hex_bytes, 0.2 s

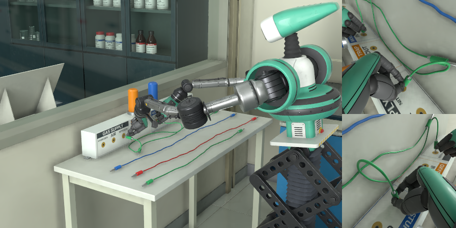R -53 736 2320, -45 70 56, -48 35 -81, 0, tips 16 37 124, 16 58 126, 7 45 63, -10 43 56, -22 42 51. L -189 733 2112, -70 70 14, -50 -34 -80, 0, tips 15 -42 122, 17 -53 123, 7 -44 64, -10 -43 58, -22 -41 52. Base. Camera 1574, 0 29 96, 100 0 0

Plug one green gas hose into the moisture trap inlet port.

800800800800800800FFF8008008008008008008008008008008008008008008007FB7FE7DD800800800FFF7F982D80F7F97CF81480180B81680180C80980680B812800800800
